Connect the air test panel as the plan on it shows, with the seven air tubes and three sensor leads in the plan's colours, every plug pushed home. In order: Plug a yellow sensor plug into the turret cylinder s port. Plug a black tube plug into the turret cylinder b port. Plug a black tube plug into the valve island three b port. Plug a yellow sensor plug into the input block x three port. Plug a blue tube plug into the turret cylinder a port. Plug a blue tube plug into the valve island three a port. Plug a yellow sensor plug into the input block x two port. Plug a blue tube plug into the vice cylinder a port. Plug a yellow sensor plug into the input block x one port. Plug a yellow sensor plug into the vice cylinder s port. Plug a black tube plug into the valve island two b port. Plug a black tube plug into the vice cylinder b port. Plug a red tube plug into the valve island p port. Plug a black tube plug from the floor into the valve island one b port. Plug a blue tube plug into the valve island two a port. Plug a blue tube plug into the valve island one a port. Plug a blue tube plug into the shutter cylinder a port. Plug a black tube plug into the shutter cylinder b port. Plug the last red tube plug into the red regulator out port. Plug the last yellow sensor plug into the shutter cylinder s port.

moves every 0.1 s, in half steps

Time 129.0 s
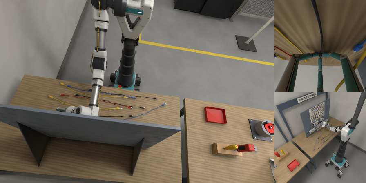C562 R394787342430568522444467424012t500489699i508508698m487508699e463727414

R501478504
R501474502
R503478503
R502484501500500500500
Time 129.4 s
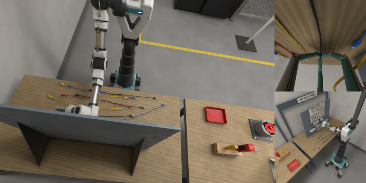C562 R394784342430568522444467424012t500489699i508508698m487508699e463728414

hold
hold
hold
hold
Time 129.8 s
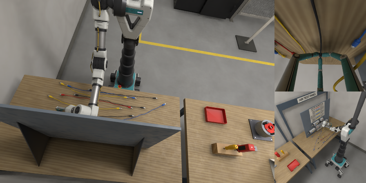C562 R394783342430568522444467424012t500489699i508508698m487508699e463728414

hold
hold
R501492502
R501488502
R501474502500496500500
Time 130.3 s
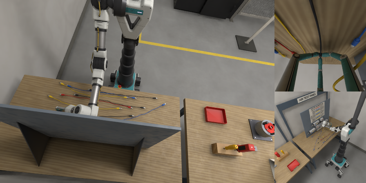C562 R394782342430568522444467424012t500489699i508508698m487508699e463728414

R501460504500492500500
R502450506498480501500
R502444508498470501500
R501444510500460500500
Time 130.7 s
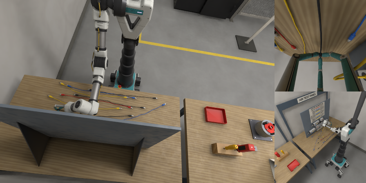C562 R394774341428569512454467418012t500489699i508508698m487508699e463732420

R499442511500456500500
R498446509501454502500
R498450507499456502500e475536565
R496458507498456501500
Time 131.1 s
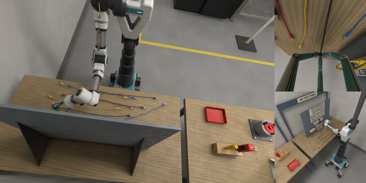C562 R393766341427568492478466408012t500489699i508508698m487508699e461739431

R494464508498456501500
R491472507498454501500
R491476507498454501500
R489480505498454501500
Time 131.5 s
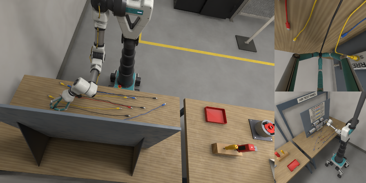C562 R392761341433568472504465406012t500489699i508508698m487508699e456744442

R489480505500456500500
R489482505500456500500
R489482505500454500500
R489484505498454501500
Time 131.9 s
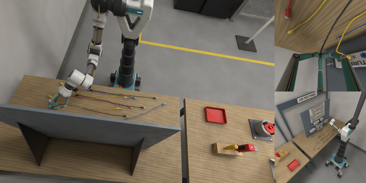C562 R390759340442568455529465411012t500489699i508508698m487508699e448746452

R487482504498454501500
R487482504498454499500
R486482502499454498500
R488482501499454498500
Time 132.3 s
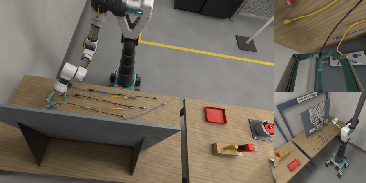C562 R388756340457568441551465422012t500489699i508508698m487508699e438746462

R487482498498454499500
R487488491499456498500
R486494479499458498500
R486500466500460500500
